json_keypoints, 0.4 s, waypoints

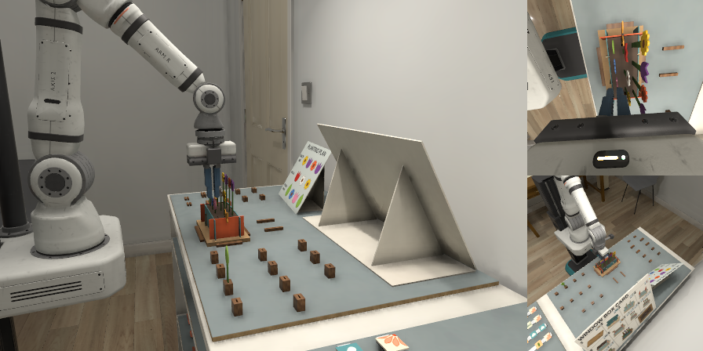R 385 -59 123, 0 0 -100, 100 -8 0, 6. Camera 161 -956 359, 36 91 -21, 93 -37 -1
{"arm": {"points": [384.9, -59.7, 243.0, 372.3, -58.3, 122.9, 398.4, -60.4, 123.0]}}

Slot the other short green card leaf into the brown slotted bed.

{"arm": {"points": [322.6, -205.6, 246.7, 304.9, -203.9, 126.6, 341.0, -206.8, 126.7]}}
